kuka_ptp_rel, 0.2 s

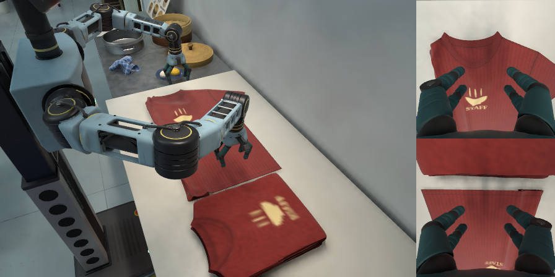R joints 95 51 -108 95 -88 76 43, 500 -252 907, 0 0 -100, -100 0 0, 70, tips 18 -43 131, 19 43 131, -19 43 131, -19 -43 131. L joints 93 59 -105 92 -89 78 32, 499 324 907, 0 0 -100, 100 -1 0, 70, tips 19 43 131, 19 -43 131, -19 -43 131, -19 43 131. Torso joints 701. Base. Camera 169 -820 1595, 29 68 -68, 92 -40 -1

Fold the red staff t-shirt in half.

R: PTP_REL {A1 -0.25, A2 -0.52, A3 0.02, A4 -0.92, A5 0.21, A6 -0.04, A7 -0.42}
R: GRIP(69.8)
L: PTP_REL {A1 -0.22, A2 -0.59, A3 0.00, A4 -0.93, A5 0.19, A6 -0.05, A7 -0.36}
L: GRIP(70.1)
SET_base({forward 23.9, left 0.0, turn_left 0.00})
